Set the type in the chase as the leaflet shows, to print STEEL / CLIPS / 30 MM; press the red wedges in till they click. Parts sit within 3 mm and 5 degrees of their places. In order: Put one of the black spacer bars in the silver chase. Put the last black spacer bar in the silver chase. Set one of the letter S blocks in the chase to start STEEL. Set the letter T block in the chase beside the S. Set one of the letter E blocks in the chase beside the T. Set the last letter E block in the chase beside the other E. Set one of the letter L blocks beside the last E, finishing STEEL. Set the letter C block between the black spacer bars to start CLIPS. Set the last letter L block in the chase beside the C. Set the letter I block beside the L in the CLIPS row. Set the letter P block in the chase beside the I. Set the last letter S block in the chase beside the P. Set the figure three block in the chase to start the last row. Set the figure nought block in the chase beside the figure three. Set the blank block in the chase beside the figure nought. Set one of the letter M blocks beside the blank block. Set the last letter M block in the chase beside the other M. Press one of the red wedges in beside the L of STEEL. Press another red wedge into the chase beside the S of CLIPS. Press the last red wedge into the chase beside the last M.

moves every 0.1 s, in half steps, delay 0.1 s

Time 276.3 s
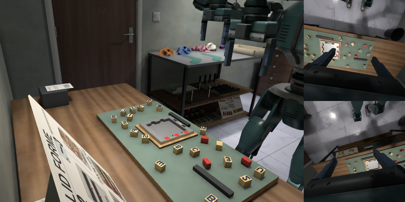C523 R566530483500600500550500413110e566487557 L566538400500600501549501413110e634489367

hold
B504498500
B513493501
B527487502
B540481503
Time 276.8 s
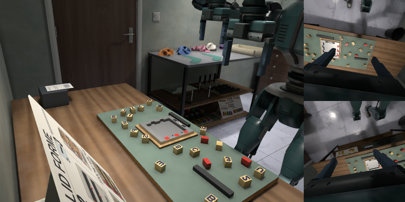C523 R563530483500600500550500413110e563487557 L563537400499600501549501413110e632489367

B549476503
B554473504
B556472504
B554474504
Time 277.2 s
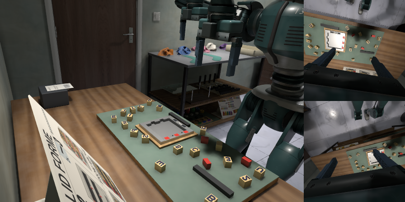C523 R539530480500600500551500414110e542487555 L541538397500600501550501414110e612489365

B548477503
B538481503
B526487502
B512494501
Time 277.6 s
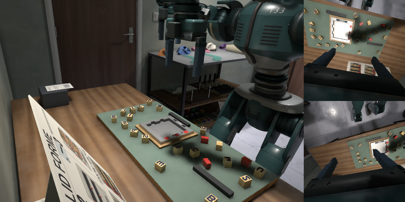C523 R518531478501600500552500414110e519487552 L520538394500600501551501414110e590489363

hold
hold
hold
hold
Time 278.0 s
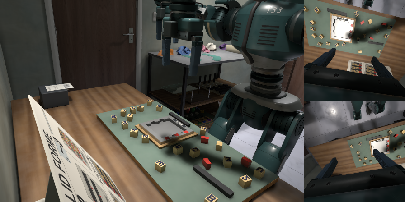C523 R517530477500600500552500414110e515487552 L519537394500600501551501414110e587489363

hold
hold
hold
R500506500500506500460 L502506496500494500460
R498518499500514500460 L508516488500484500460
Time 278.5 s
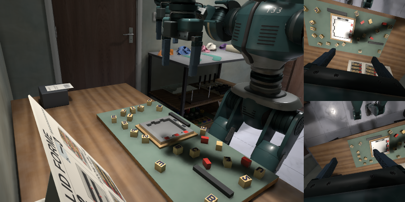C523 R517530477500600500552500414110e515487552 L519538394500600501551501414110e587489363

R496544500500534500460 L519542472500464500460
R492568498500556500460 L528566456500442500460
R489592499500574500460 L538588441500422500460
R488604498500584500460e493526501 L544596433500410500460
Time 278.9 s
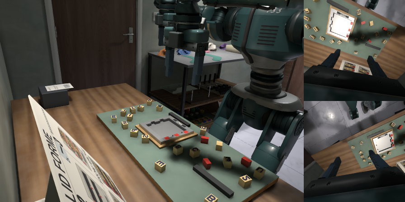C523 R516539477500600500530500405081e514489552 L522545389500600500570501429079e591493358

R488610498499590502460 L548604430500404500460
R488610498499592502460 L548604430500402500464
R489610499499592502467 L548606430498404499500e550538469
R488608501499590502500 L546604429498406499500e544536476
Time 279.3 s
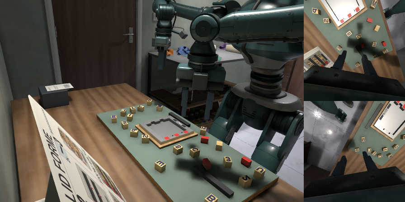C523 R513561477500600500469500405045e512496551 L532566375500600500599500488043e602501349

R489598499497580501500 L542594436500414500500e540536480
R489584499498568499500 L537580447500426500500e531534484
R494554499500546500500 L525554465500450500500e518518491
R497530501499526502500e497506494 L512528481499474502500e511510497
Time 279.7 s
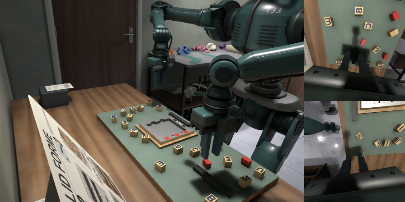C523 R511581477500600500422500437021e510503548 L540586362500600500588500548025e610509345

R500510500499510502500e499500502 L504508493497490501500
hold
hold
hold
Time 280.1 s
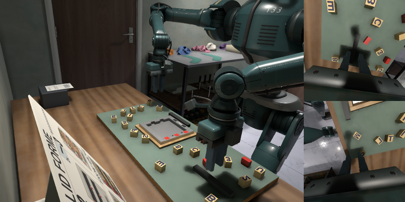C523 R511585477500600500415500447021e509504547 L542590359500600500581500558025e611510345

L500500500
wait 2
L500504500
L500510500
L500520500
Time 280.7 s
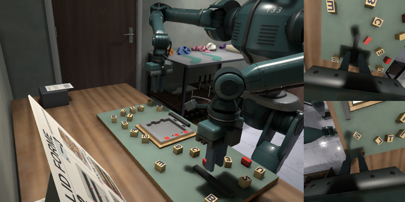C523 R511585477500600500415500447021e509504547 L542590359500600499581500558025e611510345

L500528500
L500532500
L498534499
L501530498500502500500
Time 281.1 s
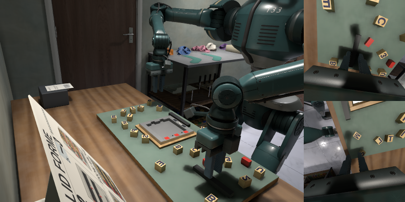C523 R511585477500600500415500447021e509504547 L542596359500600500581500558025e610513345

L501520498
L500510500
L500506500
L500502500
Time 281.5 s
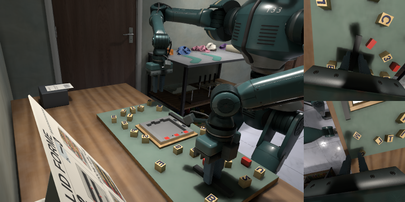C523 R511585477500600500415500447021e509504547 L542600359500600500582500557025e609515346

hold
L500498500500500500483
hold
L500500500
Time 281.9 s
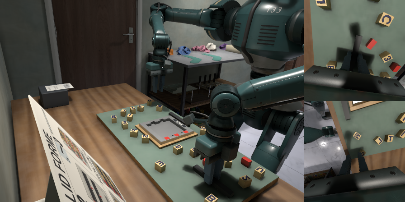C523 R511585477500600500415500447021e509504547 L542600359500600500582500557016e609515346

hold
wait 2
L500494500
L500486500
L500468500
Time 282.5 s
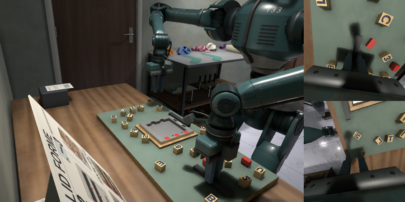C523 R511585477500600500415500447021e509504547 L542599359500600500582500557015e609515346

L499454502
L495452504
L491462513
L480480539
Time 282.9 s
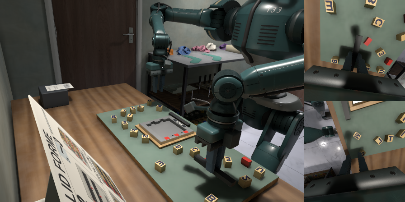C523 R511585477500600500415500447021e509504547 L541591360500600499582500557015e611511345

L464492569
L450500596500502500500
L441500614e418500545
L436500622502504501500
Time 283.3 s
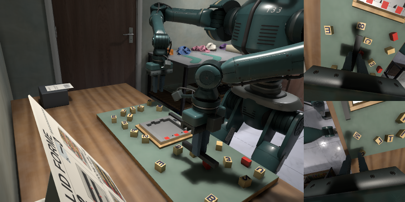C523 R511585477500600500415500447021e509504547 L533589375500600500582500557015e602511349

L435498624
L437500625
L437502621499502502500
L443508610
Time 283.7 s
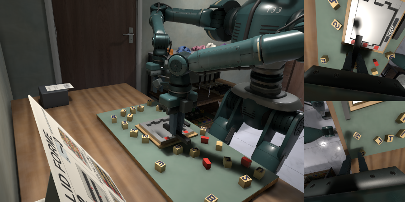C523 R511585477500600500415500447021e509504547 L520589401500600500583500556015e584512362

L452512592500502500500
L469512560
L483512532501502503500
R500500500 L494508511
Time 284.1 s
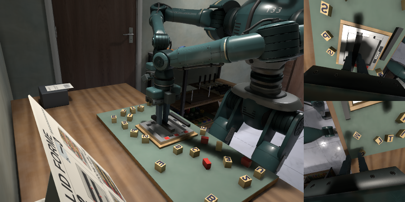C523 R511585477500600500415500447021e509504547 L512591417501600500584499554015e572516377

L499504502
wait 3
L500500500
hold
hold
L502504501499500497500
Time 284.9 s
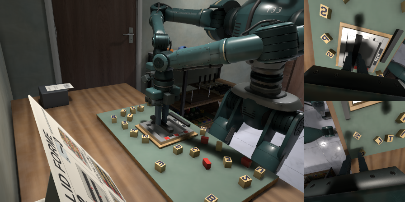C523 R511585477500600500415500447021e509504547 L511592418500600500584500554015e572516378

L503510499
L503514499
L501514498
L500512500
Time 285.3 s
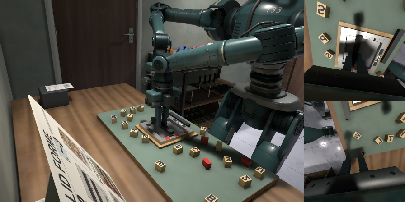C523 R511585477500600500415500447021e509504547 L512594418501600500584500554015e572517379

L500512500
L500512500
L500512500
L500510500
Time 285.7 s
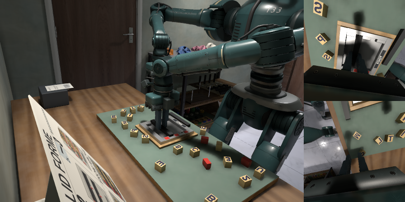C523 R511585477500600500415500447021e509504547 L512597418501600500584500554015e572519379

L500510500
hold
L500504500
hold
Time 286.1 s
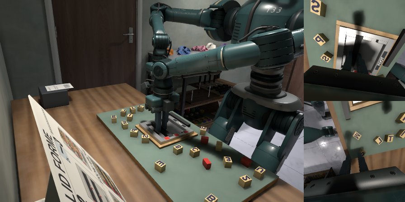C523 R511585477500600500415500447021e509504547 L512598418501600500584500554015e572520380

hold
L500502500500500500510
L500502500500500500509
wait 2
L500496500
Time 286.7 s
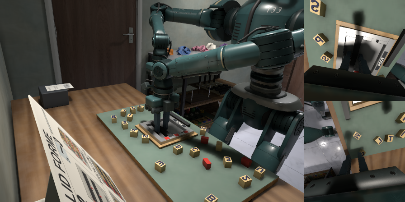C523 R511585477500600500415500447021e509504547 L512599418501600500584500554024e572520380

L500492500
L500478500
L500460500
R502500496 L500444496500502500509
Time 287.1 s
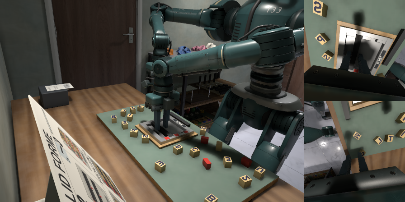C523 R511585477500600500415500447021e509504547 L512596418501600500584500554024e572519379

R506502489 L502442488
R519504467 L505452464500510500500
R535508437 L511472431501520498500
R552512408 L517488398501528498500
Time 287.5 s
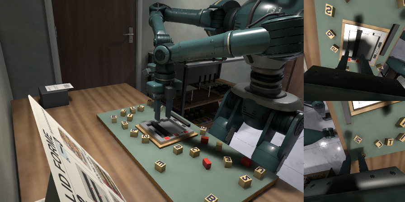C523 R513586472500600500415500447021e508504544 L512585413500600499587500549033e573513375

R565516387e472508368 L521498378501534498500
R567516384e482510362 L522500367500536500500e555492438
R561516396e495512376 L523500365500536500500e554490447
R547510423 L521498373500536500500
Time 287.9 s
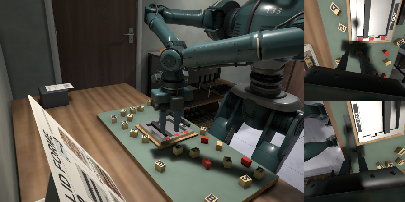C523 R526589450500600501415500447021e502506519 L517584388500600500596500528033e583512363

R528506454 L520500388501532498500
R511502479 L515500415501524498500
L508500450500514500500
R501500498 L503500477500508500500
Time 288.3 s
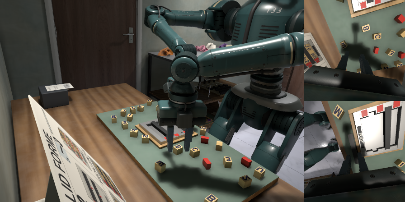C523 R532590442500600501415500447021e503508506 L520584367501600501600499508033e591511356

R500500500
hold
hold
R500504500
R500510500
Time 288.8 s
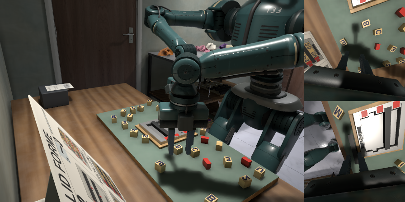C523 R532590441500600500415500447021e503508505 L520584365501600501600499505033e592512355

R500520500498500499500
R500528500
R500534500
R503534499
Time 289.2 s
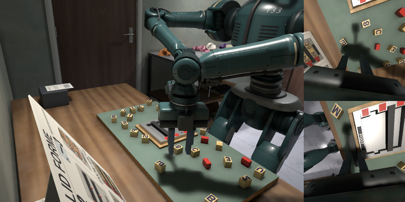C523 R532595441500600499415500447021e503510505 L520584365501600501600499505033e592511355

R502528501501502498500
R500520500
R500512500500500500500
hold
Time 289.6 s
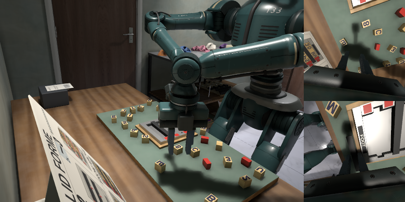C523 R532600441501600500415501448021e503514504 L520584365501600501600499505033e592511355

hold
hold
R500500500500500500487
hold
hold
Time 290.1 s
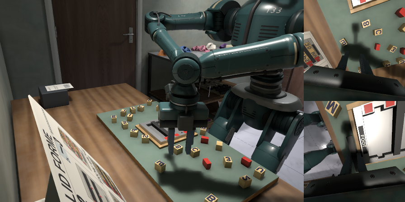C523 R532600441501600500415500447016e503514504 L520584365501600501600499505033e592511355

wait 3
R498494499
R500486500
R500468500
R500456500
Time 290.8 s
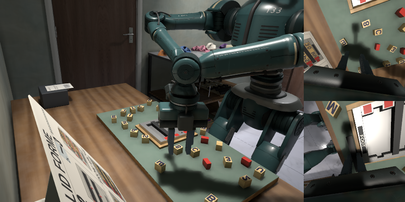C523 R532599441501600500415500447015e503513504 L520584365501600501600499505033e592511355

R497456494
R492466485
R479482462500498500500
R468496440
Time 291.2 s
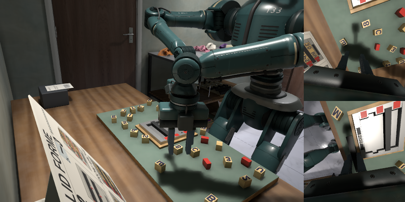C523 R531591440501600500415500447015e503509505 L520584365501600501600499505033e592511355

R461506428500498500500e510504446
R460508430
R470508449
R485510472498498499500
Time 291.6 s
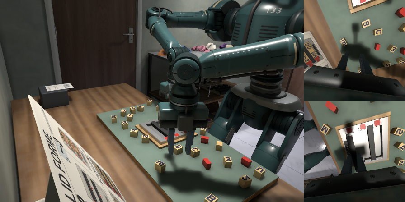C523 R524591427501600500416501446015e505510495 L520584365501600501600499505033e592512355

R494508490
hold
hold
R500500500
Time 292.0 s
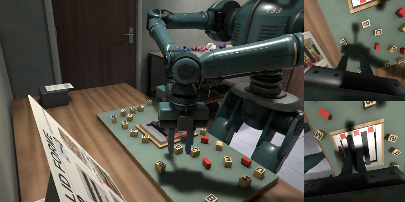C523 R522593423501600499416501445015e506512492 L520584365501600501600499505033e592512355

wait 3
R501506498501500503500
R501510498503500504500
R500514500
R500514500
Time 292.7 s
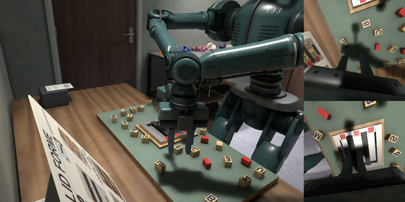C523 R522594423500600500416500445015e506512491 L520584365501600501600499505033e592512355

R500514500
R500512500
R500510500
R500510500
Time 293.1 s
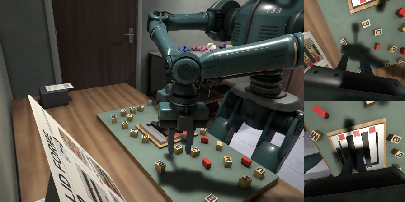C523 R522597423500600501416500445015e507514491 L520584365501600501600499505033e592512355

R500510500
R500510500
R500508500
hold
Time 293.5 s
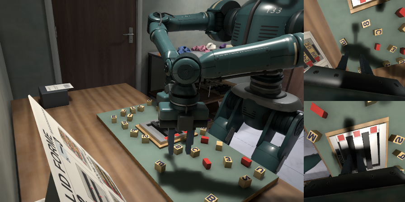C523 R522599423500600500416500445015e507515490 L520584365501600501600499505033e592512355

R500504500
hold
hold
R500504500502500501510
R500504500502500501509
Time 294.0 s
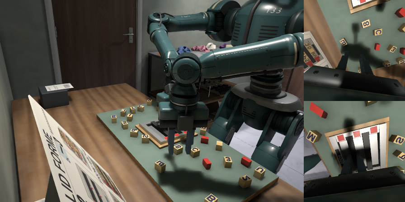C523 R522599423500600500416500445015e507515491 L520584365501600500600499505033e592512355

R500502500
hold
R500496500 L501500498500502500500
R500490500 L501500494500506500500
